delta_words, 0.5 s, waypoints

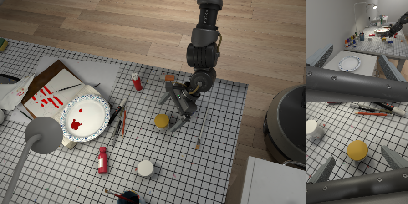R -77 849 408, -64 73 -24, -34 0 94, 110. L 623 591 131, -99 10 -10, -6 33 94, 110. Camera 919, -13 87 48, 99 15 0

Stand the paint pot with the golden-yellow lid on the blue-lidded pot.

R left 30 down 32 near 10 tipaway 0 close 40 L right 0
